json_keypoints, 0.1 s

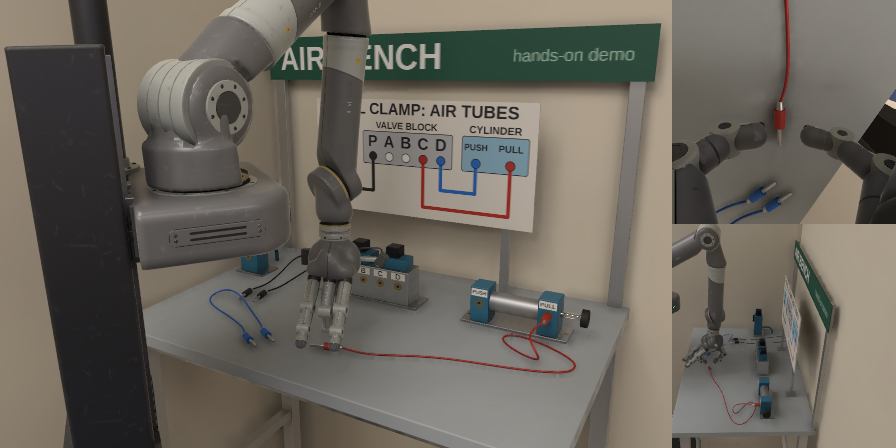R 310 196 53, -6 -9 -99, -55 -83 10, 30, tips 0 -28 158, 30 125 157, 0 26 160, -30 125 157. Base. Camera -45 -841 577, 32 91 -28, 94 -34 -3
{"arm": {"points": [317.1, 206.1, 172.1, 324.0, 216.6, 50.2, 296.2, 174.9, 55.4], "thumb": [0.0, -27.9, 157.6], "index": [30.3, 124.8, 156.8], "middle": [0.0, 25.8, 160.2], "ring": [-30.3, 124.8, 156.8]}, "base": [0.0, 0.0, 0.000]}

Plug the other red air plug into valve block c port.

{"arm": {"points": [315.8, 207.3, 167.8, 322.5, 217.9, 45.9, 295.2, 176.1, 51.1], "thumb": [0.0, -28.1, 157.7], "index": [30.3, 124.6, 157.2], "middle": [0.0, 26.1, 160.2], "ring": [-30.3, 124.6, 157.2]}}
